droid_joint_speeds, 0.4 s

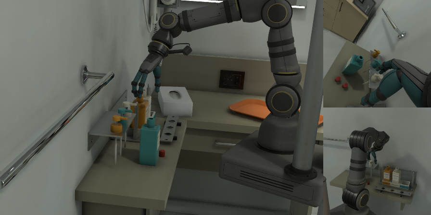R joints -11 6 15 102 36 57 -74, 393 260 186, 1 0 -100, 11 99 0, 72, tips 13 -3 104, 18 81 105, 3 82 105. Torso joints 496. Base. Camera -360 1397 571, 50 -81 -30, -84 -54 5

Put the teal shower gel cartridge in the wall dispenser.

[-0.23, 0.34, 0.24, -0.21, -0.09, 0.17, -0.43, 0.09, 0.000, 0.000, 0.000, 0.000, 0.000, 0.000, 0.000, 0.000, 0.000, 0.000, 0.000, 0.000, 0.000]
